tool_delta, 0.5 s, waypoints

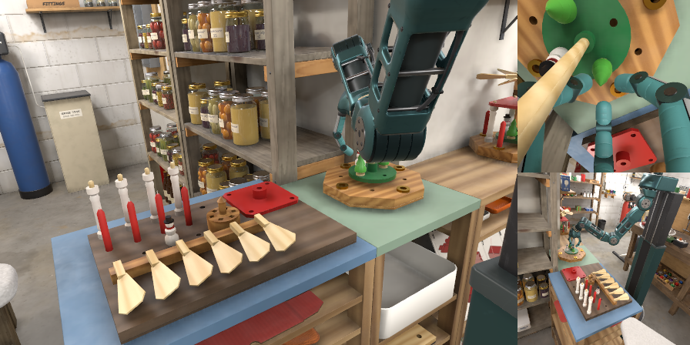R 228 291 862, 4 100 3, -50 5 -86, 28, tips 0 -23 153, 19 11 152, -19 11 152. Base. Camera 1213, -2 36 93, 100 6 0

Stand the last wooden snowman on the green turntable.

R449582486499499490501t500500500i500500500m500500500 B500500500
